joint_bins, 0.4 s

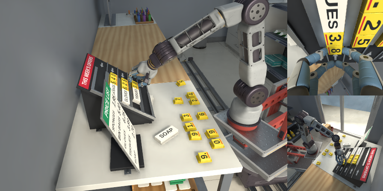R joints 17 9 109 -51 42 49, 827 -289 105, 29 -63 -72, 75 -32 58, 34, tips 18 -25 147, 18 25 147, -18 7 142, -18 -8 142. Torso joints 158. Base. Camera 1222 575 629, -38 -75 -55, -88 47 -4

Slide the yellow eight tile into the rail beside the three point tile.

127 123 129 134 131 123 84 128 123 128 128 133 128 128 133 129 128 123 129 128 128 128 128
